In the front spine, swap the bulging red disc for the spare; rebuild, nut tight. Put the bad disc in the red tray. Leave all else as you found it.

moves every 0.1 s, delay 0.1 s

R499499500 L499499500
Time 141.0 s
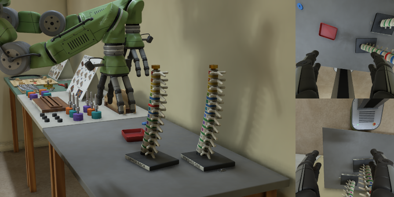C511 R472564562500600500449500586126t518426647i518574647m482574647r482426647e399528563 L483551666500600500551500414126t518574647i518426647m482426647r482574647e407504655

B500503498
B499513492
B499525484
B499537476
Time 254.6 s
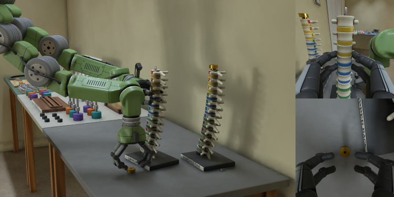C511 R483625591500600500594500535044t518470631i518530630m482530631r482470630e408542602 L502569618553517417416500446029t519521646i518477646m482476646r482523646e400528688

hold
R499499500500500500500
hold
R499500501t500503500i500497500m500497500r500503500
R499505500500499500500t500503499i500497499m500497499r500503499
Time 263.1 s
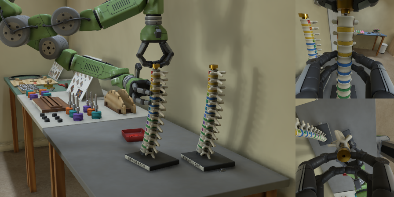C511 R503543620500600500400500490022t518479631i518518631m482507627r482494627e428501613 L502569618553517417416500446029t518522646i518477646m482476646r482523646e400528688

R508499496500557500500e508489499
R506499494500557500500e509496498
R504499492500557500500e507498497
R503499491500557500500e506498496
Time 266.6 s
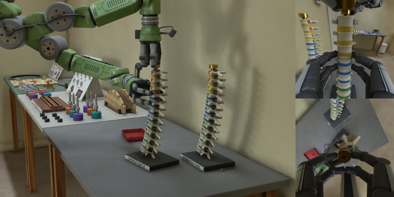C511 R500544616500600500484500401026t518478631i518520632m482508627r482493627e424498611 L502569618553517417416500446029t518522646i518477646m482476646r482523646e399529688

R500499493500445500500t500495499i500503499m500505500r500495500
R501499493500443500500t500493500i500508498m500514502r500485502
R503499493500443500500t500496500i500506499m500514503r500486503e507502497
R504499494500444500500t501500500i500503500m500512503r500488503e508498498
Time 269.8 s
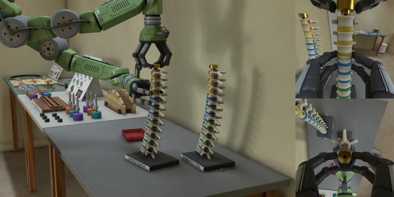C511 R501544619500600500417500445029t519478631i518523631m482523630r482478630e428504613 L502569618553517417416500446029t518522646i518477646m482476646r482523646e399529688

Rt500502500i500495500m500496500r500505500
R499499501t500497500i500499500m500496501
Rt500499499i500497498m500499499r500501499 Lt501486495i499522491m499522492r499479492
Rt500503498i500493497m500496498r500504498 Li499522491m499522492r499479492
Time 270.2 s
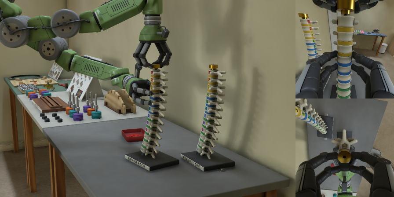C511 R501543619500600500417500445027t519478631i518520631m482518631r482483630e428504613 L502569618553517417416500446029t518522646i518477646m482476646r482523646e399529688

R499499501500504500500t500506497i500489495m500493496r500507496 Li499522491m499522492r499479492
R502499502500524500500t500506498i500489495m500493497r500507497 Li499522492m499522492r499479492
R505499503500545500500t500507498i500487495m500492497r500507497 Li499522492m499522492r499479492
R507498502500554500500t500507498r500505499 Li499522492m499522492r499479492
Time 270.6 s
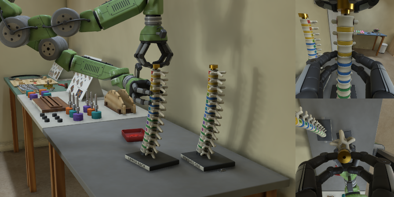C511 R502544619500600500405500467023t519480630i518519630m482512627r482489627e428503613 L502569618553517417416500446029t519522646i518477646m482476646r482523646e399529688

R508498501500556500500 Li499522492m499522492r499479492
R507499499500556500500i500487494m500499500
R506499497500556499500t500505498i500489495m500502501r500499501e507493499
R506499495500556500500t500503498i500491496m500504502r500496502e507498498
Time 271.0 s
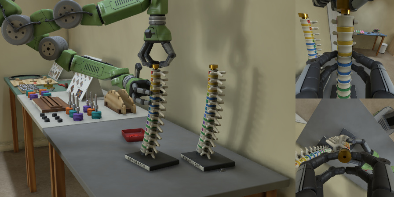C511 R506543619500600500413499549022t519481630i518519631m482508626r482493626e430496613 L502569618553517417416500446029t519522646i518477646m482476646r482523646e399529688

R505499494500556500500t500502499i500493497m500505503r500495503e507498497
R503500493500556500500i500493497m500505502r500495502e505499497
R501499492500556500500t500501500i500494498m500504502r500496502e504500497
R499499492500556500500i500495498m500503501r500497501e502500496
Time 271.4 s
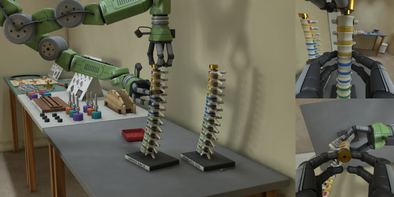C511 R508543616500600500479500598023t519480630i518520631m482513628r482488629e432495612 L502569618553517417416500446029t519522646i518477646m482476646r482523646e399529688

R497500491500556500500i500494497r500499500e501501496
R495500492500556500500t500504498i500491496m500498499r500502499e500502497
R494500493500556501500t500506497i500488494m500494497r500506497e499502497
R492500494500556501500t500507497i500487494m500493497r500507497e497502497
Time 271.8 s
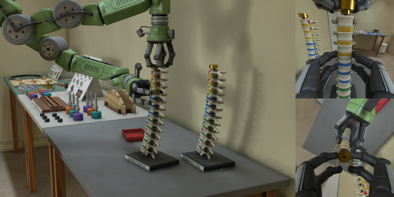C511 R507543613500600500560500580023t519480630i518519631m482514629r482487629e431496610 L502569618553517417416500446029t519522646i518477646m482476646r482523646e399529688

R491499495500556500500t500509497i500486494m500493497r500507497e495502498
R490499497500557500500m500496499r500504499e494502499
R490499499500556500500t500507497i500488495m500499500r500500501e495502500
R490500501500556501500t500506498i500490496m500503502r500497502e495503500
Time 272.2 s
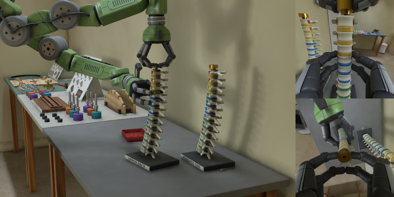C511 R504543611500600500600500508022t519480631i518518631m482508626r482494626e428496609 L502569618553517417416500446029t519522646i518477646m482476646r482523646e399529688

R490500503500556501500t500505498i500492497m500504502r500496502e495503501
R491500504500556500500t500504499i500493498m500505503r500495502e495503502
R491500506500557500500t500503499i500494498m500504502e496503503
R493500507500557501500r500497502e498502503
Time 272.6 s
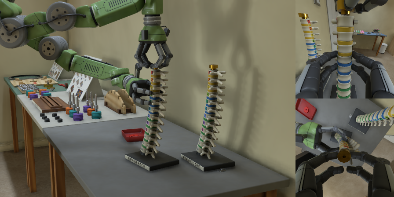C511 R501543612500600500572500430023t519480631i518519632m482512629r482489629e425498609 L502569618553517417416500446029t519522646i518477646m482476646r482523646e399529688

R495500508500556501500i500495498m500502501r500498501e499500504
R497500509500556500500m500502501r500498501e500499504
R498500509500553500500e500494504 Le502499500
R498500506500533500500t499503499e501495503
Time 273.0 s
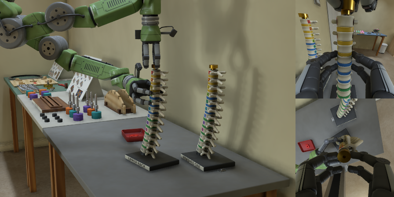C511 R500543616500600500496500400023t519480631i518519632m482514630r482487630e424498611 L502569618553517417416500446029t519522646i518477646m482476646r482523646e399528688

R499500503500512500500t499504498i500493497m500499499r500501499
Rt500505498i500492497m500498499r500502499
Rt500506498i500490496m500496498r500504498
Rt500505498i500492497
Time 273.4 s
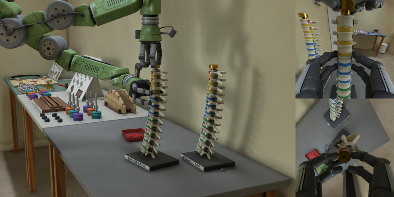C511 R500543616500600500476500403023t518480631i518519631m482514629r482488629e424496611 L502569618553517417416500446029t519522646i518477646m482476646r482523646e399529688

Rt500501499i500497499m500501500r500499500
R498500500500495500500t500499500i500501500m500503501r500497501
R498500497500476500500t500498500i500501500m500504501r500496501
R498500494499455500500t500498500i500502500m500504501r500496501
